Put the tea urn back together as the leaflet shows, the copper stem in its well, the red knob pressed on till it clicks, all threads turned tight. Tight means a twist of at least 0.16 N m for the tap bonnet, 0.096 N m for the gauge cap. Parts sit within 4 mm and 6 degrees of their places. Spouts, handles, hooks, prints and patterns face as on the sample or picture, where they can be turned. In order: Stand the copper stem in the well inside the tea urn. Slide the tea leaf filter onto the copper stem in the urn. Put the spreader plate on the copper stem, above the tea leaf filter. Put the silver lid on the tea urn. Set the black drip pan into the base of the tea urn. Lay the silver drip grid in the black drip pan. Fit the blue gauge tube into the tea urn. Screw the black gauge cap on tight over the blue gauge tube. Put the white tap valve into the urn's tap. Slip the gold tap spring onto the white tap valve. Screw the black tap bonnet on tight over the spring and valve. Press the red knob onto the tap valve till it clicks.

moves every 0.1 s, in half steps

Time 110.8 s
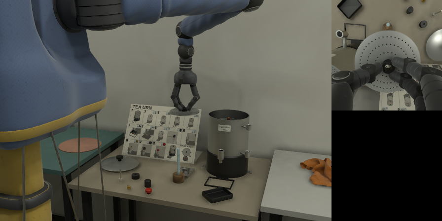C515 R525607683499600500406499533013t500481676i515519678m485515677e572483592

R594458516
R593466514
R593464514501502499500
R593468514e505486490
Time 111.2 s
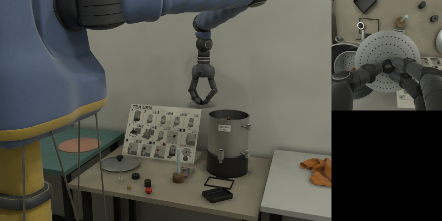C515 R544600686499600500406499534013t500481676i515519678m485515677e575479587

R596470514e500482497
R597472516e499490501
R593482514e497500506
R585506511
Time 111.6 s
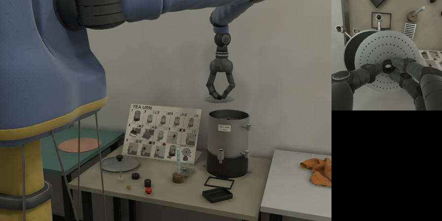C515 R568595689499600500406499534013t500481676i515519678m485515677e575476585

R569532509
R538562505500502497500
R510580502i500486495
R496576498
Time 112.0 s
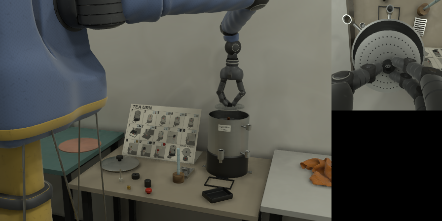C515 R578607691499600499406500535013t500481676i515519678m485515677e574483588

R493554498
R494528497
hold
Rt500510496i500490496m500492497
